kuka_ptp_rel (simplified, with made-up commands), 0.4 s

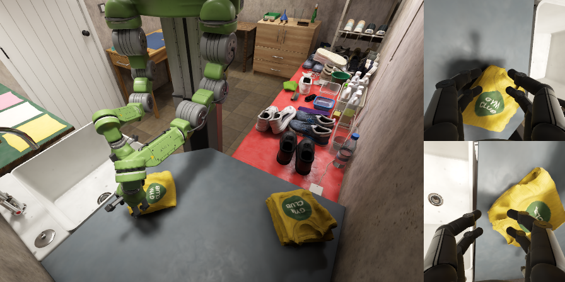R joints -13 -20 61 76 126 147 54, 459 -86 942, 7 11 -99, 13 98 12, 44, tips 19 -30 147, 18 30 147, -18 30 147, -18 -30 147. L joints -12 18 55 27 60 -118 125, 599 2 948, -1 -34 -94, -34 -88 32, 45, tips 18 30 147, 18 -30 146, -18 -30 147, -18 30 147. Torso joints 757. Base. Camera 863 424 1621, -68 -24 -69, -29 95 -5

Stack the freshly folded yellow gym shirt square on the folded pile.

R: PTP_REL {A1 -3.00, A2 -0.28, A3 -7.60, A4 10.11, A5 2.09, A6 -2.58, A7 21.91}
R: GRIP(49.6)
R: SET_thumb({thumb_x 0.0, thumb_y -2.1, thumb_z 0.0})
R: SET_index({index_x 0.0, index_y 2.4, index_z 0.0})
R: SET_middle({middle_x 0.0, middle_y 0.9, middle_z 0.0})
R: SET_ring({ring_x 0.0, ring_y -2.3, ring_z 0.0})
L: PTP_REL {A1 0.93, A2 2.70, A3 -1.74, A4 -2.70, A5 2.02, A6 -6.65, A7 -9.58}
L: GRIP(49.7)
L: SET_thumb({thumb_x 0.0, thumb_y 2.1, thumb_z 0.0})
L: SET_index({index_x 0.0, index_y -2.1, index_z 0.0})
L: SET_middle({middle_x 0.0, middle_y -1.2, middle_z 0.0})
L: SET_ring({ring_x 0.0, ring_y 2.4, ring_z 0.0})
